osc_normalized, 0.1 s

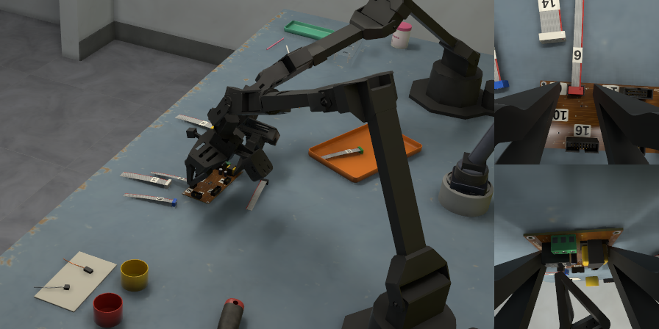R 475 91 18, 14 75 -64, -98 19 1, 46. L 510 171 26, 37 -7 -93, -20 -98 -1, 27. Camera 107 1370 857, 21 -82 -53, -95 -29 8

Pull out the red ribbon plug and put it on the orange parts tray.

[0.000, 0.000, 0.000, 0.000, 0.000, 0.000, -0.08, 0.007, 0.000, 0.001, -0.005, -0.007, 0.003, 0.20]
